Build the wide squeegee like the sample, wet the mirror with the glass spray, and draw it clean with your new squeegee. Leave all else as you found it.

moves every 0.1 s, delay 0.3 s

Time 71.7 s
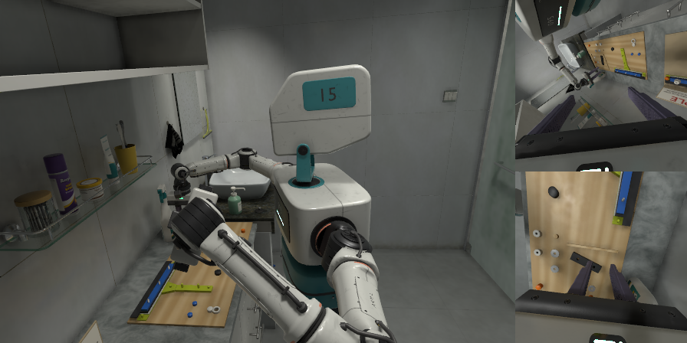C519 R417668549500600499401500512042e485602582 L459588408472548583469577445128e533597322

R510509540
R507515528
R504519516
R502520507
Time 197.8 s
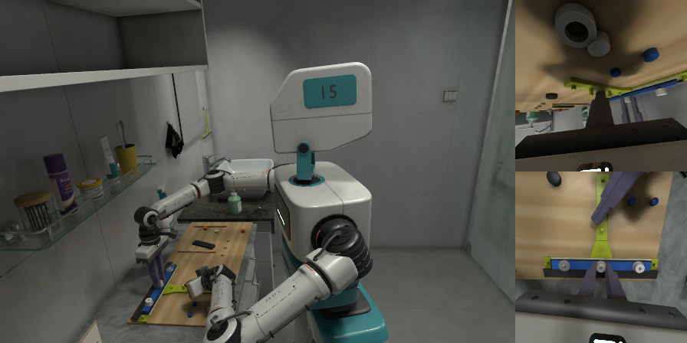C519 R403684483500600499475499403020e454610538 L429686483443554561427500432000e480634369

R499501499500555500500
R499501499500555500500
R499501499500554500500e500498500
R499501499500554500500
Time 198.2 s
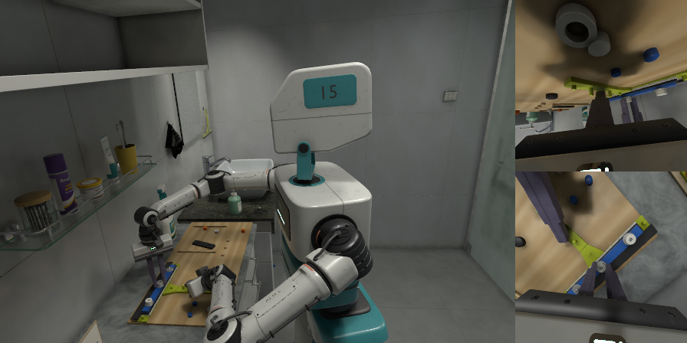C519 R403684483500600500408500461020e454611538 L429686483443554561427500432000e480634369

R498501499500554500500
R498501499500554500500
R498501499500555500500
R498501499500555500500
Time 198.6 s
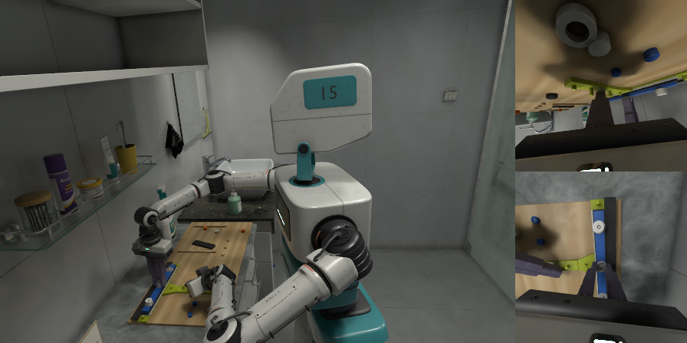C519 R403684483500600500405500531020e454610538 L429686483443554562427500432000e480634369

R498501500500554500500
R498501500500554501500
R498501500500555501500
R498501500500555500500
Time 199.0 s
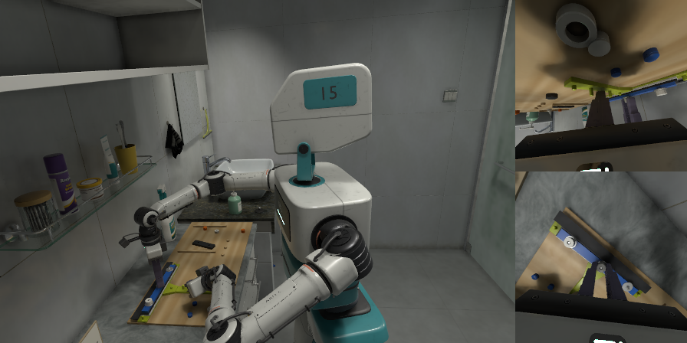C519 R403684483501600500467500595020e454611537 L429686483443554561427500432000e480634369

R498501500500554500500
R498501500500554500500
R498501501500555500500
R498501501500555500500e499498499
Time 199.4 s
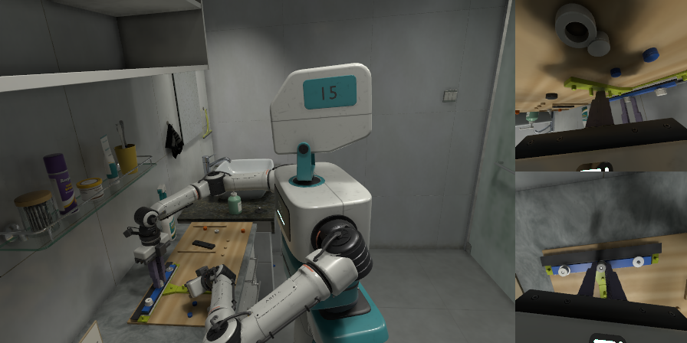C519 R403684482501600500547500588020e454612538 L429686483443554561427500432000e480634369

R498501501500555500500
R498501501501555500500
R499501500500552500500
R499501500500533500500
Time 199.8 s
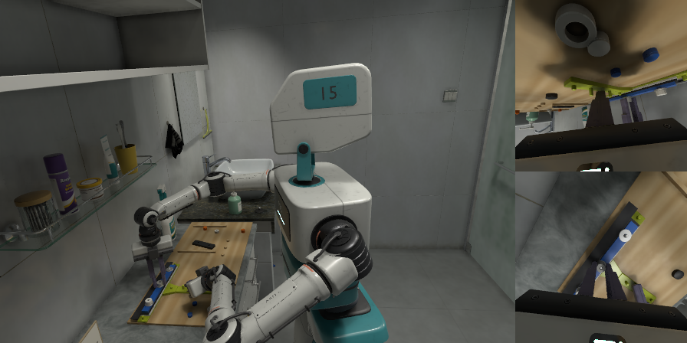C519 R403684482500600499596500527021e454612538 L429686483443554561427500432000e480634369

R499501500500513500500
R499501500
hold
R499501500500500500510
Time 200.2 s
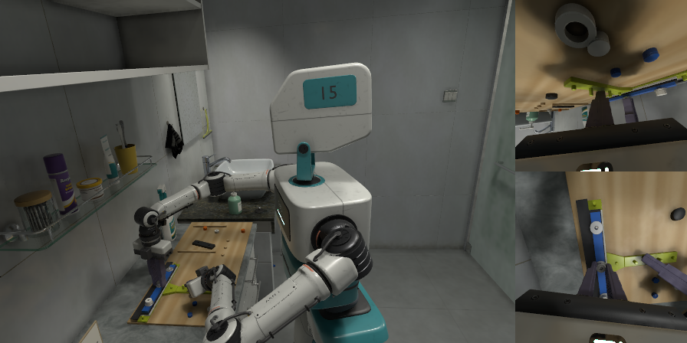C519 R403684483500600500592500461021e454612538 L429686483443554561427500432000e480634369

R499501500500499500509 L500509498
R499501500500496500500
R499501500500483500500
R499500500500469500500
R499500500500463500500
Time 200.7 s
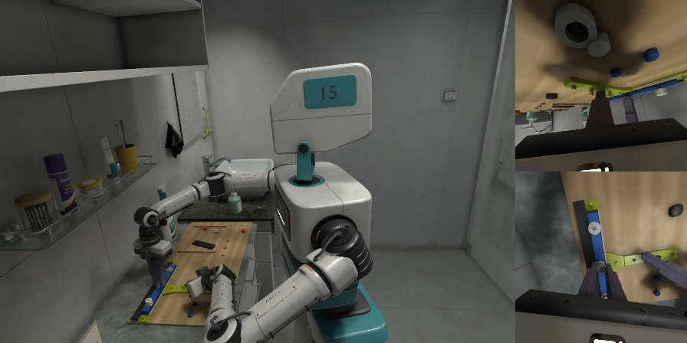C519 R403684483500600500591500459021e454612538 L429686483443554562427500432000e480634369

R499500500500463500500
R499500500500463500500
R499500500500465500480
R500501500500477500500
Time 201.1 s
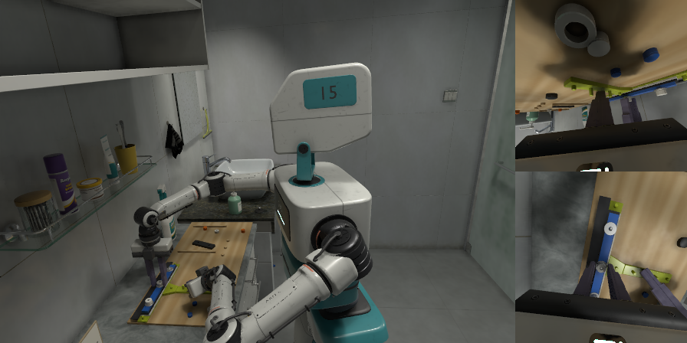C519 R403684483500600500600500503030e454612537 L429686483443554562427500432000e480634369

R499501500500493500500
R498501501500514500500
R498501500500531500500
R499501500500538500500
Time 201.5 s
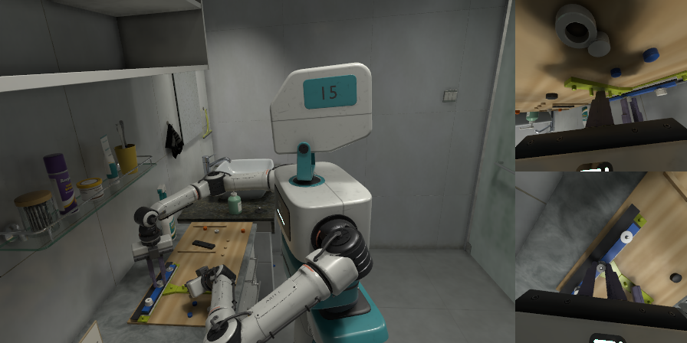C519 R403684482500600500591500542021e454612537 L429686483443554562427500432000e480634369

R499501499500540500500
R499501500500540500500
R499501500500538500500
R499501500500524500500
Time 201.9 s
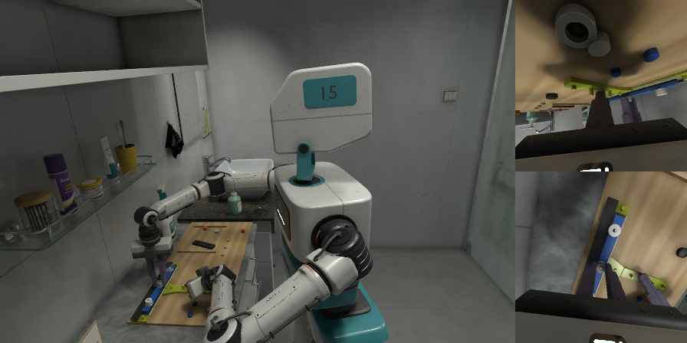C519 R403684483500600500600500501021e454612537 L429686483443554562427500432000e480634369

R499501500500509500500
hold
hold
R499501500500501500510
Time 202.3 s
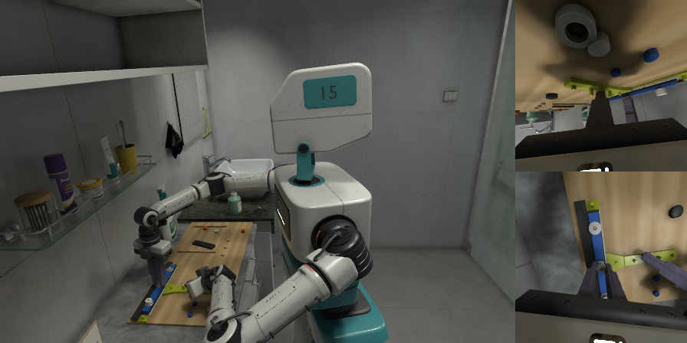C519 R403684483500600500591500459021e454612537 L429686483443554562427500432000e480634369

hold
hold
hold
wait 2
R499500500
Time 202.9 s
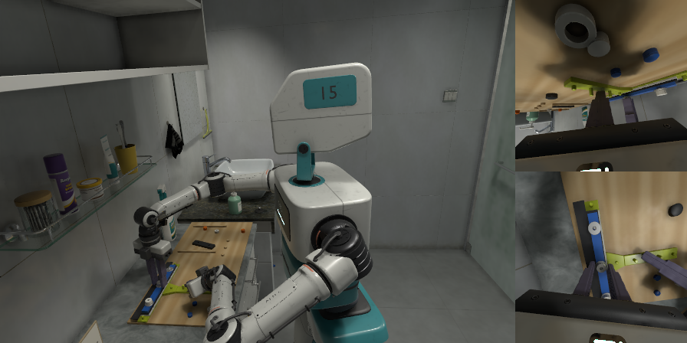C519 R403684483500600500591500459031e454612537 L429686483443554562427500432000e480634369

R499498500
R499494500
R500489500
R500483501
R500478502500499500500
R502477507500496500506
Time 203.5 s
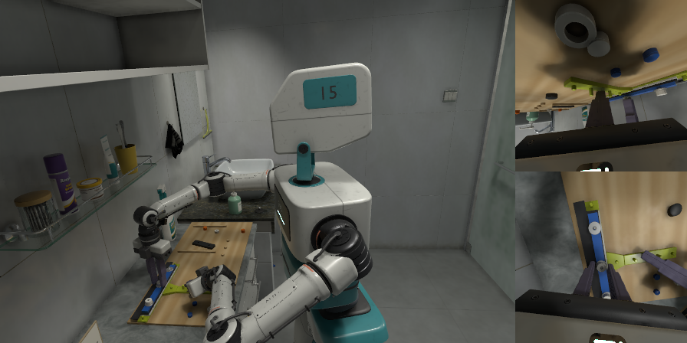C519 R403683482500600500591500458031e454612537 L429686483443554562427500432000e480634369

R505480514500493500500
R508485524500488499500
R512491535500482499500
R515496543500478500500e517495541
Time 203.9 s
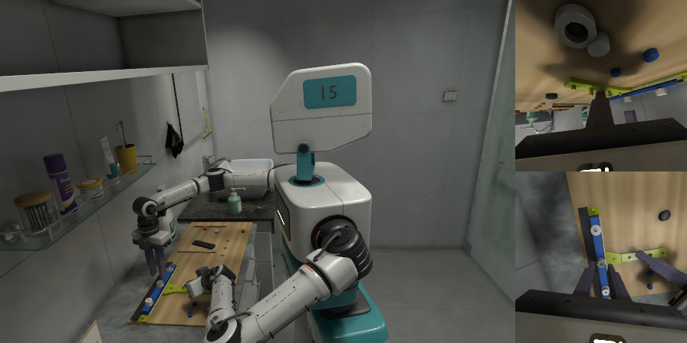C519 R403674484500600500592500461031e454608539 L429686483443554562427500432000e480634369

R518500547500476500500
R518501549500475499500
R518501550500475499500
R518501549500475499500
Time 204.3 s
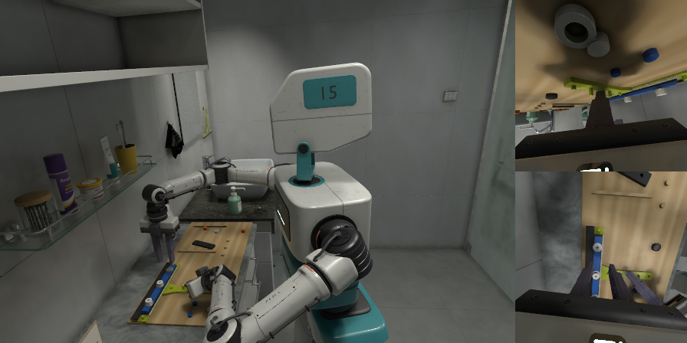C519 R408669495500600500598500480037e459605553 L429686483443554562427500432000e480634369

R518501549501474499500
R518501550501474500500
R518501550500475500500
R518501550500475499500
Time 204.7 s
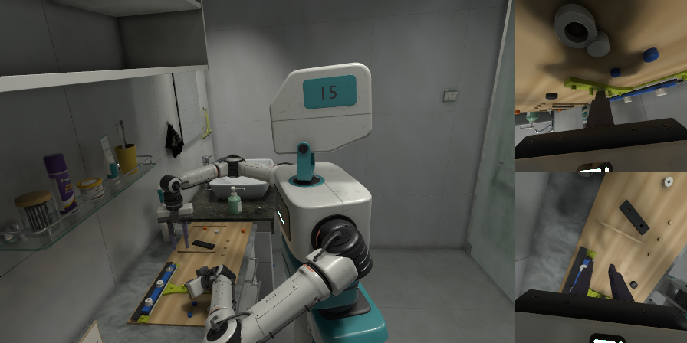C519 R416669517499600499598501518037e472605571 L429686483443554562427500432000e480634369

R518501549501474499500
R518501549501474499500
R518501549500474500500
R518501549500475500500
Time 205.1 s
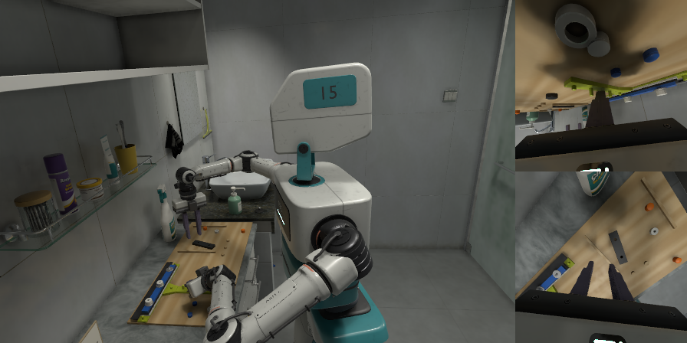C519 R425669538499600499585501553037e488605584 L429686483443554562426500432000e480634369

R518501548500475499500
R516504544501477499500
R513509536501481500500
R509514527500486500500
